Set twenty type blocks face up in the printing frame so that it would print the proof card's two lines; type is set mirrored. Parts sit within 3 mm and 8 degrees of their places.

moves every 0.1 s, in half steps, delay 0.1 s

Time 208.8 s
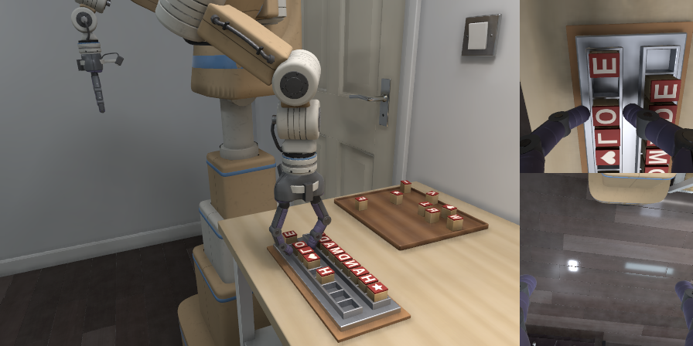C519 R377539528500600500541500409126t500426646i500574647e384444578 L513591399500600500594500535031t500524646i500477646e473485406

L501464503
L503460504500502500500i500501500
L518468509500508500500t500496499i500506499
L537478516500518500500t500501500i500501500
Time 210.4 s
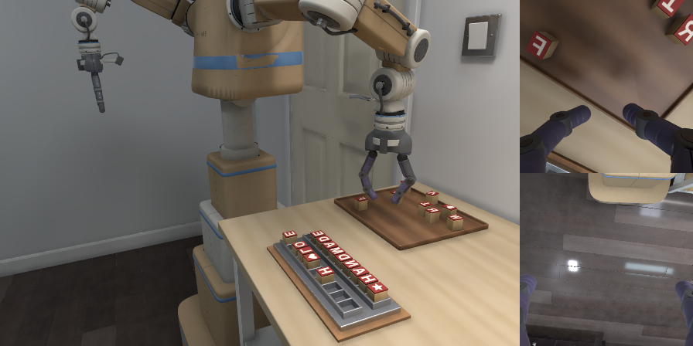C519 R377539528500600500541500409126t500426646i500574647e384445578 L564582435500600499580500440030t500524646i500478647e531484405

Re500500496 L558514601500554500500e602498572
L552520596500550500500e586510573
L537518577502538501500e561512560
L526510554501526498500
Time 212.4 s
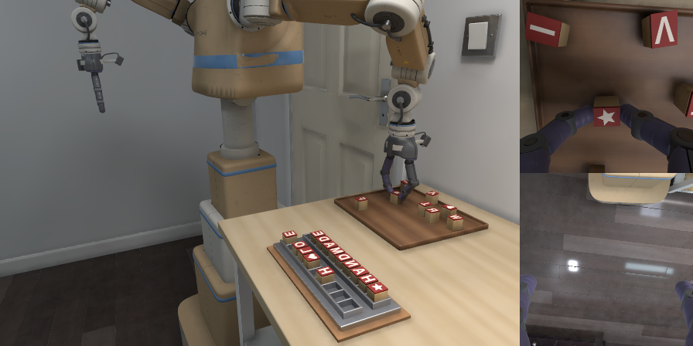C519 R377539528500600500541500409126t500426646i500574647e384444577 L580593462500600500541500409019t500518645i500483646e560487428

L501462503t500489496i500517494
L501450503i500516494
L498448499500502500500t500490496i500515494
L488456487500512500500t500490497
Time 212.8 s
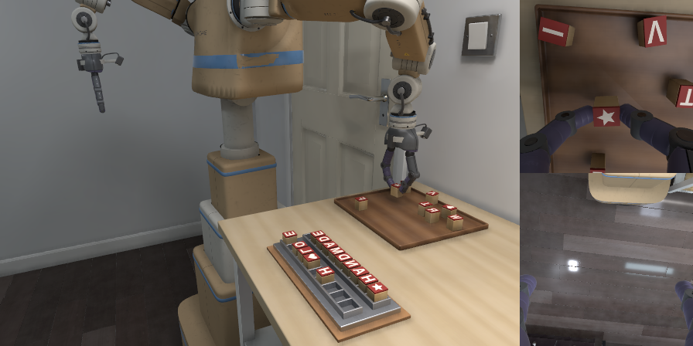C519 R377539528500600500541500409126t500426646i500574647e384444577 L580587462500600500541500409019t500518645i500483646e558484425

L475468469499526502500i500514495
L453482442499546502500
L433488424499564502500t500491497
L417494411500576500500i500513496
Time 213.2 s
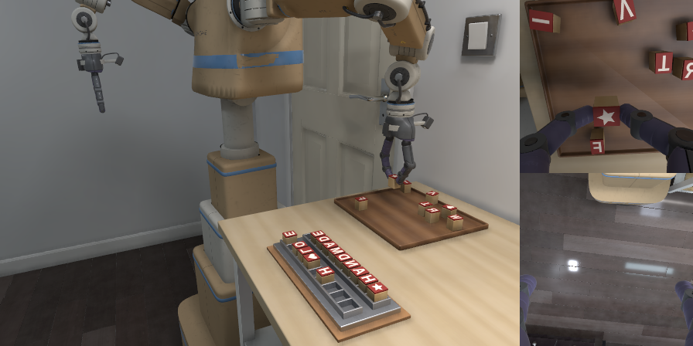C519 R377539528500600500541500409126t500426646i500574647e384444577 L575580455500600500524500403019t500518646i500483646e550482417

L408496411500580500500t500492497i500512496
L402498414499582502500e362504441
L398498419499582502500t500493497i500511496
L398500428499580502500
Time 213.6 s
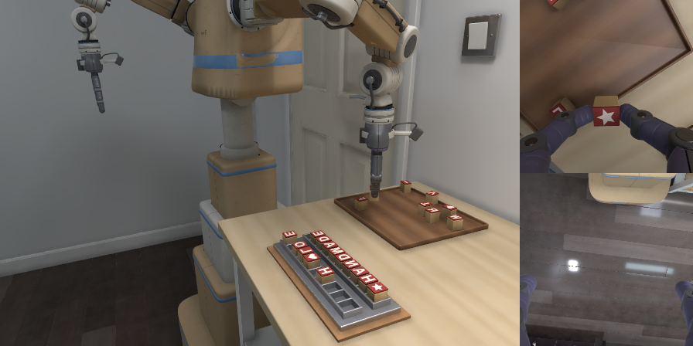C519 R377539528500600500541500409126t500426646i500574647e384444578 L555579436500600501467501406019t500518646i500483646e524482403

L392502430499582502500t500493498
L394506435499578502500
L398510444497572501500t500492497i500512495
L420508459497556501500i500512496
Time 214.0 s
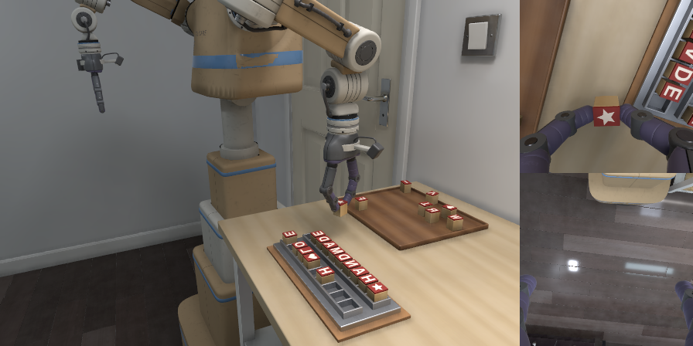C519 R377539528500600500541500409126t500426646i500574647e384444578 L533581421500600501421501439020t500518646i500483646e494481400

L448504478499536502500t500492497i500511496
L474502489499518502500
hold
hold
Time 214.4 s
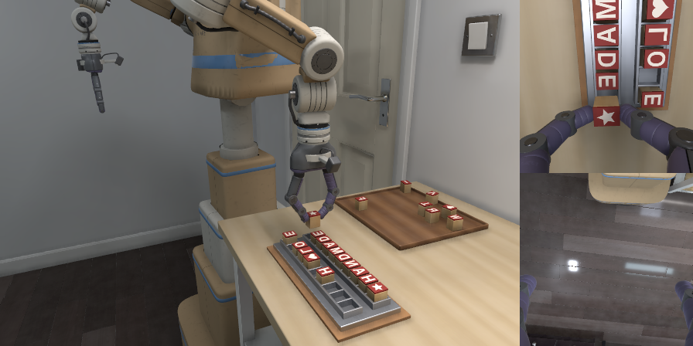C519 R377539528500600500542500409126t500426646i500574647e384444578 L521582414500600500406500465019t500518646i500483646e480480403

L501496503500500500500
hold
hold
L503506504
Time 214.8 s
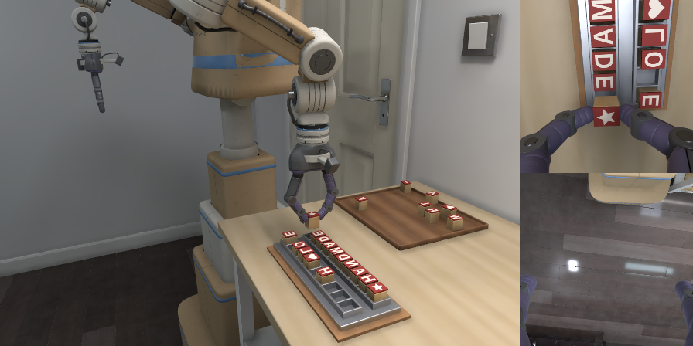C519 R377539528500600500541500409126t500426646i500574647e384444578 L520582414500600500406500466019t500518646i500483646e479480403

L503518504
L503522504
L501522503
L501520503
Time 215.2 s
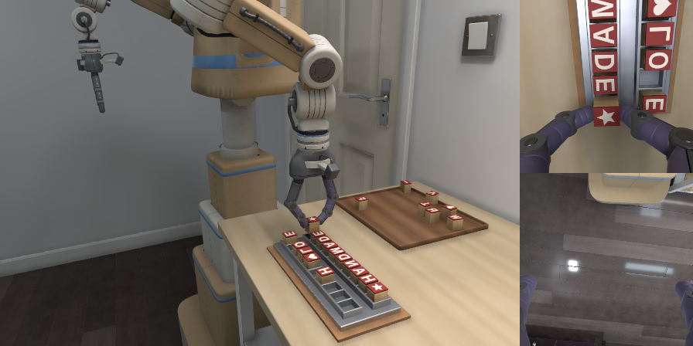C519 R377539528500600500541500409126t500426646i500574647e384444578 L521586414500600500406500466019t500518646i500483646e480483403

L501518503t500494498i500509497
L501512503t500498499i500503499
L501506503t500501500i500499500
Lt500503500i500497500
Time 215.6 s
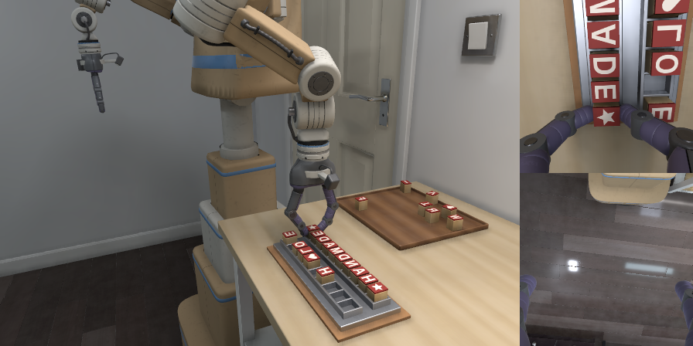C519 R377539528500600500541500409126t500426646i500574647e384444578 L521590414500600500406500466020t500519646i500482646e481486403

Lt500505500i500495500
hold
hold
L501486503i500498500
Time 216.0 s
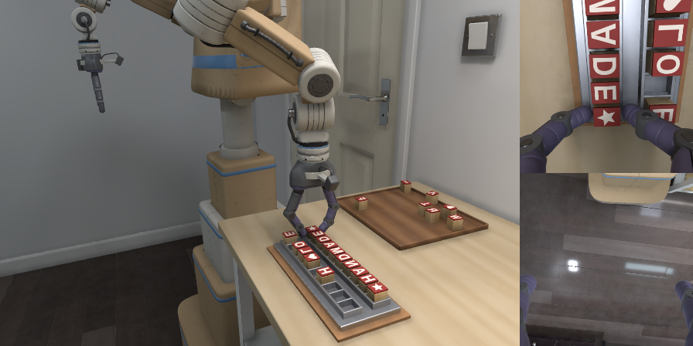C519 R377539528500600500541500409126t500426646i500574647e384444578 L521591414500600500406500466029t500523646i500478646e481486403

L501474503
L501464503i500499500
L503460504t500496500i500504500
L517466506500492500500t500497499i500506498
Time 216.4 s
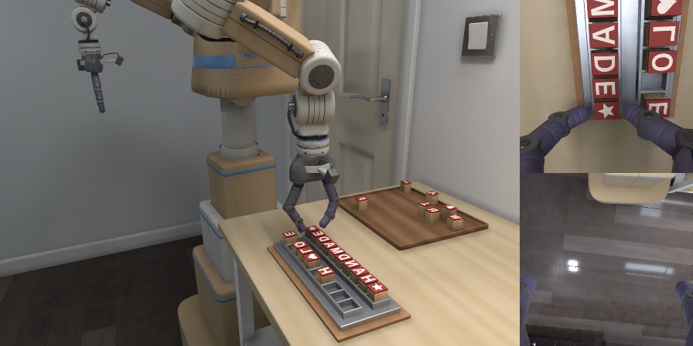C519 R377539528500600500541500409126t500426646i500574647e384444578 L521587414500600500406500466032t500524646i500476646e480483403

L538478508500480500500t500497500i500504500
L569488510500464500500t500496499i500506498
L592492513500452500500t500499501i500500501
L607496519500444500500t500497499i500506499
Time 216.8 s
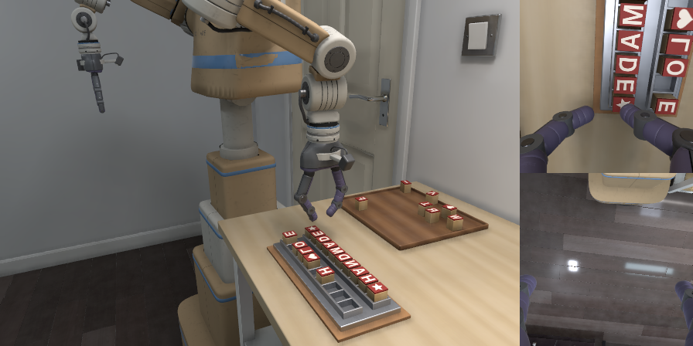C519 R377539528500600500542500409126t500426646i500574647e384444578 L528582415500600500412500453022t500520645i500481646e487481401

L611496520500442500500t500501501i500498501
L613496520500438500500
L612496519500438500500i500496501
L612496519498440499500
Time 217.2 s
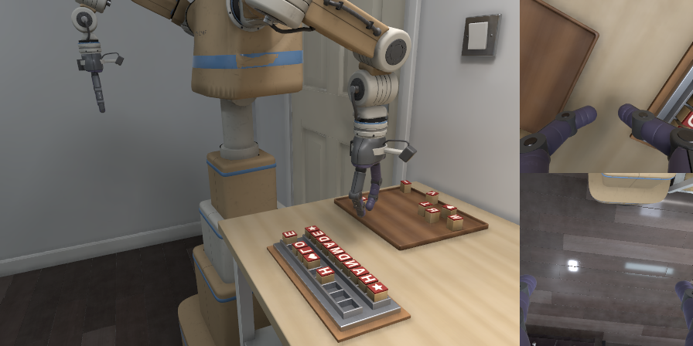C519 R377539528500600500541500409126t500426646i500574647e384444578 L551582419500600500439500421021t500520646i500482646e511482400

L613498517499440497500
L613502517501440498500
L610508518500442500500
L607514519498444499500
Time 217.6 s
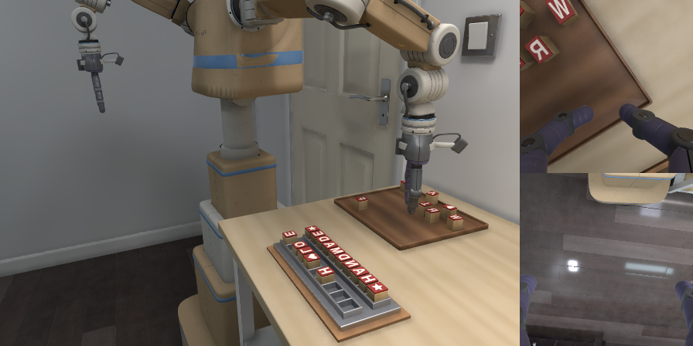C519 R377539528500600500541500409126t500426646i500574647e384444578 L575582422500600501479501402023t500520646i500480646e534482406

L601518518499446497500
L579516513499458497500
L552512508498472499500
L525504504498484499500
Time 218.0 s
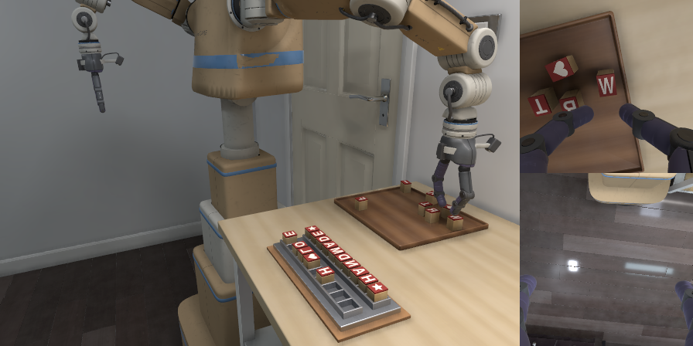C519 R377539528500600500541500409126t500426646i500574647e384444578 L595586425500600501516501401023t500520646i500480646e552483419

L510500503
hold
hold
hold
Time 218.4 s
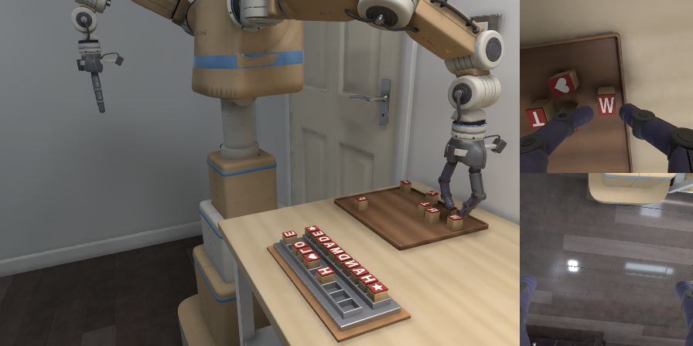C519 R377539528500600500541500409126t500426646i500574647e384445578 L598587425500600500523500403024t500520646i500480646e555484422

hold
L497510501
L497522501
L497526501
L499522502t500495500i500504500
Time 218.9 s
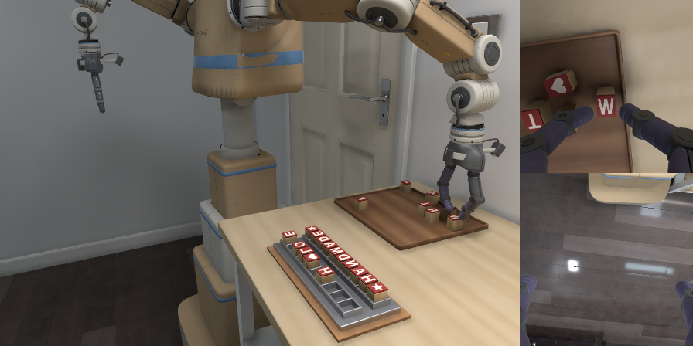C519 R377539528500600500541500409126t500426646i500574647e384444578 L598589425500600500523500403024t500520646i500480646e555485422

L501514503
L501506503i500505500
Lt500497499i500505499
Lt500491496i500513495
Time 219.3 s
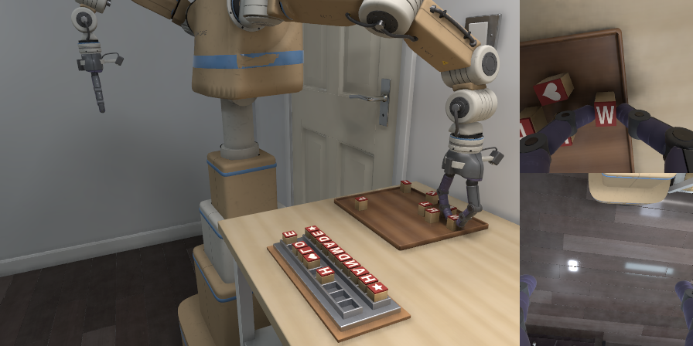C519 R377539528500600500541500409126t500426646i500574647e384444578 L598593425500600500523500403017t500516646i500483647e556487423

Lt500488494i500517492
Lt500490496i500515494
L501496503
L501480503t500489496i500516494
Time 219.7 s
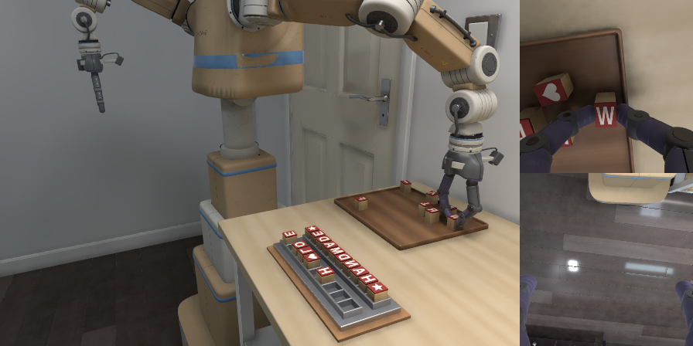C519 R377539528500600500541500409126t500426646i500574647e384444578 L598593425500600500523500403014t500515645i500485646e556487423

L501462503
L501450503
L497446501
L487454491
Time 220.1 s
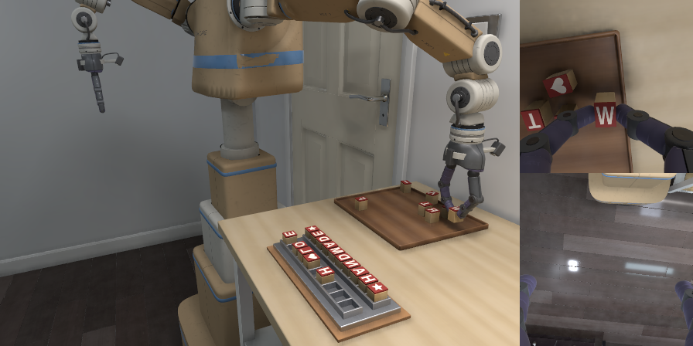C519 R377539528500600500541500409126t500426646i500574647e384444578 L598587425500600500523500403014t500515645i500484646e554484421

L472468477500498500500t500490496i500515494
L448482456
L431488438499496502500
L418492427
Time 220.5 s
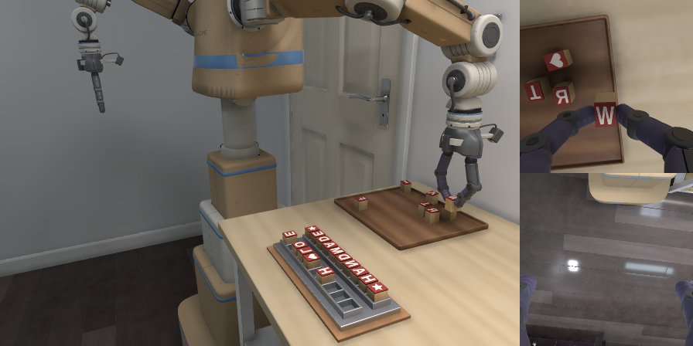C519 R377539528500600500541500409126t500426646i500574647e384444578 L591580420501600500523500403014t500515645i500484646e546482414

L413496424500496500500
L409498422500496500500
L411498423499496502500e410512470
L412496422499496502500e415510477
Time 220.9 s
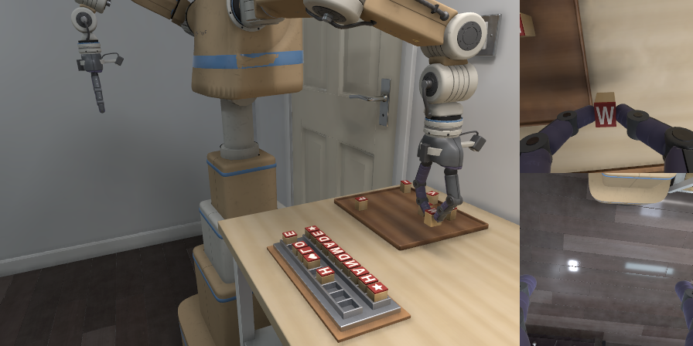C519 R377539528500600500541500409126t500426646i500574647e384444578 L574580404501600500526500404014t500515645i500484646e527482404

L413498424500496500500
L409498422500496500500
L411498423499496502500
L414498423499496502500t500491497
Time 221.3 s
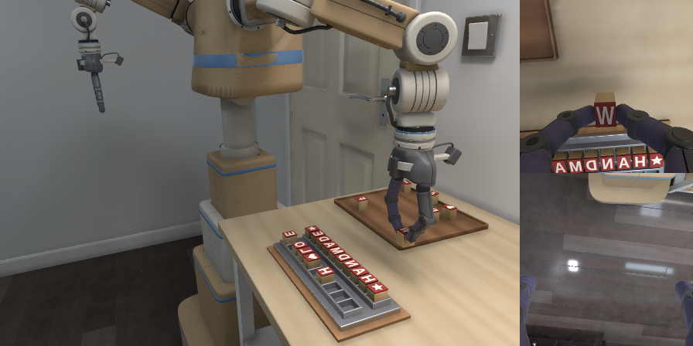C519 R377539528500600500541500409126t500426646i500574647e384444578 L554580387500600500529500404014t500515645i500484646e510483400

L412502422499496502500
L416506426498496499500
L421508431498496499500i500514495
L439506449
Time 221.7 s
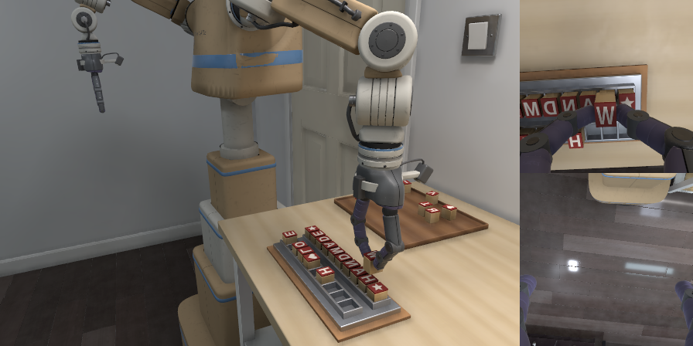C519 R377539528500600500541500409126t500426646i500574647e384444578 L536581370500600500532500405014t500515646i500485646e501481400

L459504466499498502500t500492497i500513495
L482500486
hold
L501496503i500512495
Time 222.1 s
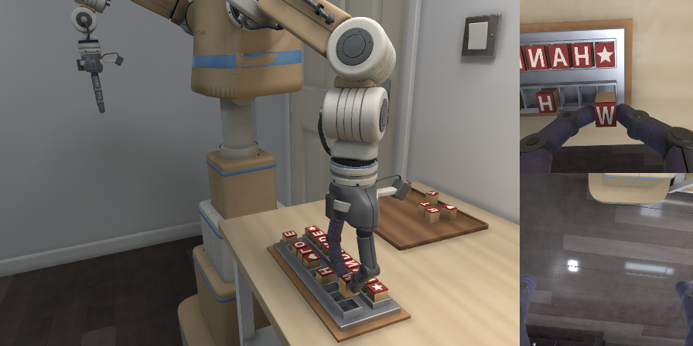C519 R377539528500600500541500409126t500426646i500574647e384444578 L526583361500600500534500406014t500515646i500484646e500482400

hold
L501498503
L503506504
L503514504
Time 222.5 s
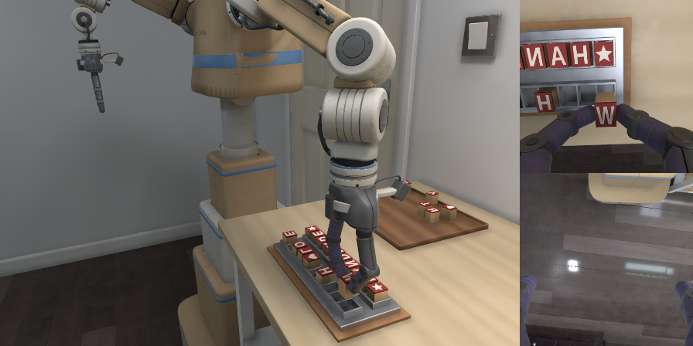C519 R377539528500600500541500409126t500426646i500574647e384444578 L526583361500600500534500406014t500515646i500484646e500482400

L502520505
L500522504
L501520503
L501516503t500494498i500510497
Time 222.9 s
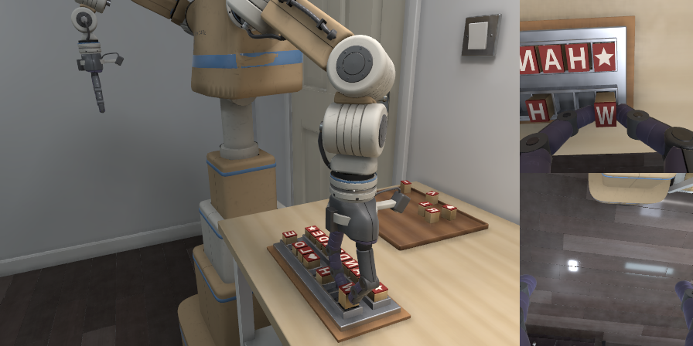C519 R377539528500600500541500409126t500426646i500574647e384444578 L526588361500600500533500406014t500515646i500484646e502485400

L503510504t500498499i500503499
L500506504t500501500i500499500
Lt500503500i500497500
Lt500505500i500495500
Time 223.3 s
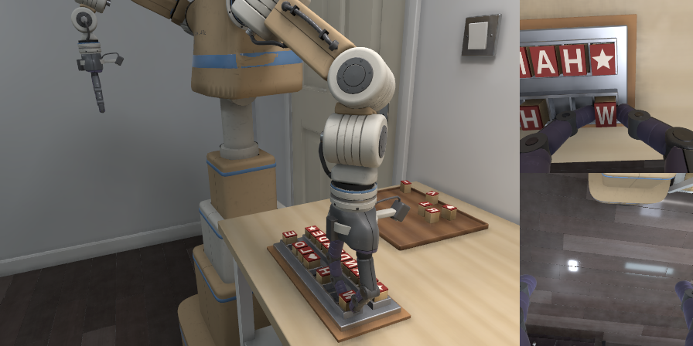C519 R377539528500600500541500409126t500426646i500574647e384444578 L526591361500600500534500406017t500516646i500483646e503488400

Lt500507500i500493500
Lt500505500i500496500
hold
hold
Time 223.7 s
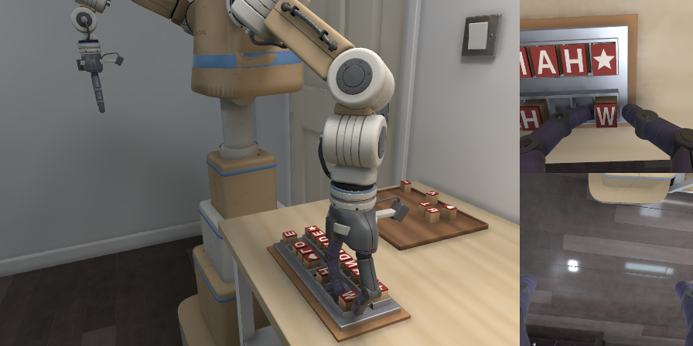C519 R377539528500600500541500409126t500426646i500574647e384444578 L526591361500600500534500406030t500523646i500477646e503488400

hold
L498494504
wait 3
L503486504
L503474504
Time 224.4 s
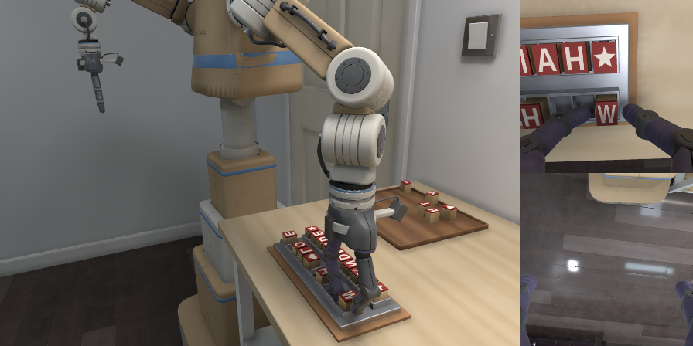C519 R377539528500600500541500409126t500426646i500574647e384444578 L526590361500600500533500406030t500523646i500477646e503487400

L501462503
L502458505500498500500
L512466520500488500500
L524478537500476500500
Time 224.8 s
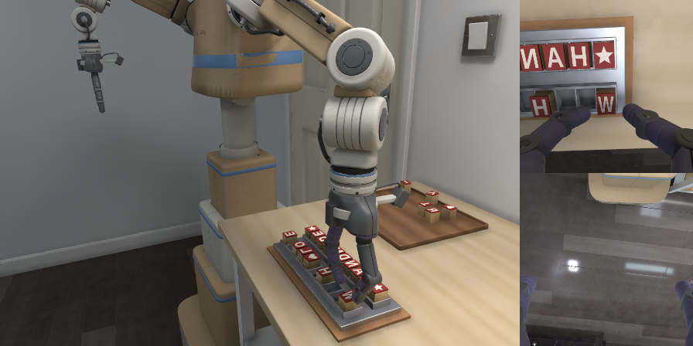C519 R377539528500600500541500409126t500426646i500574647e384444578 L526584361500600500534500406030t500523646i500477646e501483400

L543486560500458500500
L559490582500440500500
L568494595500428500500
L569496602502426501500
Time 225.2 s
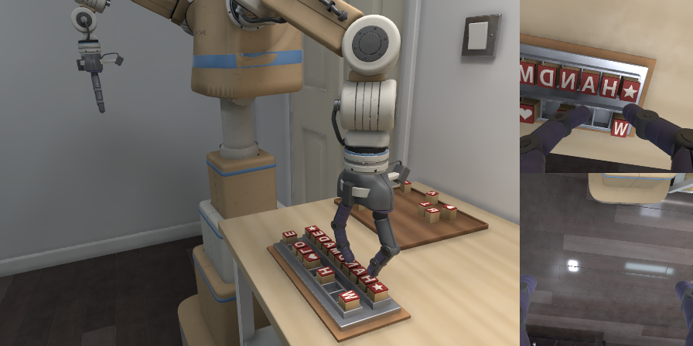C519 R377539528500600500541500409126t500426646i500574647e384444578 L534581373500600499559500419030t500523646i500477646e500479400

L568498604502426501500
L568498604502424501500
L565496602501426498500
L564496604501426498500
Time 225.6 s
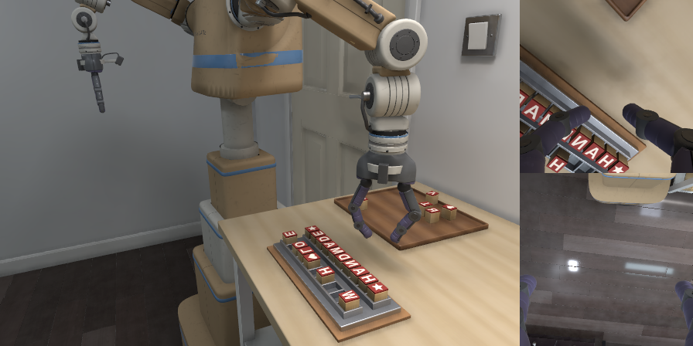C519 R377539528500600500541500409126t500426646i500574647e384444578 L549581394499600500593500463030t500523646i500477646e508477400

L563498606500426500500
L564498609502424501500
L561496610502424501500
L557496608500426500500
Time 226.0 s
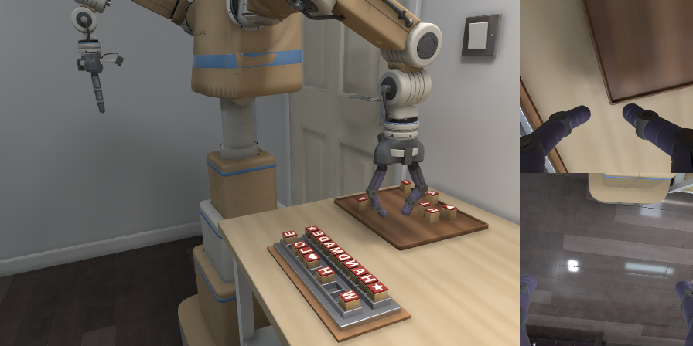C519 R377539528500600500541500409126t500426646i500574647e384444578 L562581416500600500599500517030t500523646i500477646e523478402

L558498610500426500500
L556498611500426500500
L554498610500426500500
L552498609500426500500
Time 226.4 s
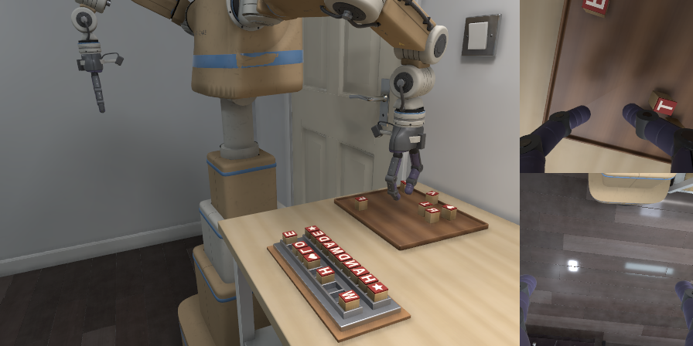C519 R377539528500600500541500409126t500426646i500574647e384444578 L574581439500600500575500566030t500523646i500477646e541482410

L551502611500426500500
L548508612502426501500
L547514611502428501500
L541518600500436500500
